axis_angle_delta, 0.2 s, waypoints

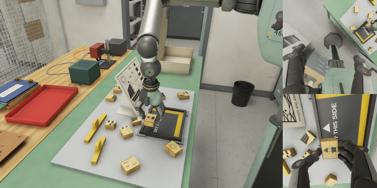R 435 -286 82, -3 -4 -100, -76 65 0, 39, tips 0 -29 145, 23 27 146, 0 27 146, -23 28 146. L 311 125 523, 0 0 -100, 0 -100 0, 126, tips 0 76 145, 23 -74 147, 0 -74 147, -23 -74 147. Base. Camera 728 335 611, -32 -79 -52, -92 38 -1

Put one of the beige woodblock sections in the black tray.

right position: -0.4 -0.8 -0.7; rotation: 0.75 -0.64 0.17 3.0; gripper: 2.3; thumb: 0.0 1.3 -0.3; index: 0.0 -0.7 -0.2; middle: 0.0 -0.7 -0.2; ring: 0.0 -0.7 -0.2
left position: 0.0 0.0 0.0
base: 0.0 0.0 0.0
